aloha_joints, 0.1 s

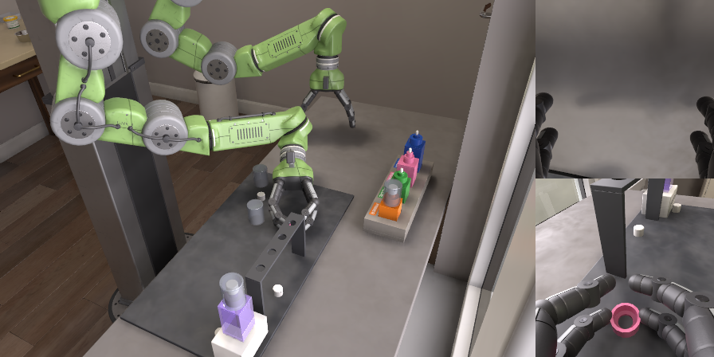R joints -38 -23 77 30 71 134 -34, 454 -172 789, 25 -85 -46, -96 -28 -1, 11, tips 19 -15 144, 18 11 143, -18 21 146, -18 -20 146. L joints 13 -35 84 66 128 151 -61, 427 233 818, 3 -17 -99, 99 17 0, 126, tips 18 74 147, 18 -74 147, -18 -74 147, -18 74 147. Torso joints 611. Base. Camera 687 -863 1453, -31 74 -59, 94 34 -6
[0.225, -0.612, 1.459, 1.143, 2.233, 2.640, -1.072, 1.00, 0.018, 0.074, 0.147, 0.018, -0.074, 0.147, -0.018, -0.074, 0.147, -0.018, 0.074, 0.147, -0.657, -0.405, 1.344, 0.532, 1.239, 2.342, -0.593, 0.09, 0.019, -0.015, 0.144, 0.018, 0.011, 0.143, -0.018, 0.021, 0.146, -0.018, -0.020, 0.146, 0.611, 0.000, 0.000, 0.000]

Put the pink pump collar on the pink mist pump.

[0.225, -0.612, 1.459, 1.144, 2.233, 2.640, -1.072, 1.00, 0.018, 0.074, 0.147, 0.018, -0.074, 0.147, -0.018, -0.074, 0.147, -0.018, 0.074, 0.147, -0.657, -0.405, 1.344, 0.531, 1.239, 2.342, -0.593, 0.03, 0.019, -0.012, 0.143, 0.018, 0.007, 0.142, -0.018, 0.008, 0.141, -0.018, -0.007, 0.142, 0.611, 0.000, 0.000, 0.000]
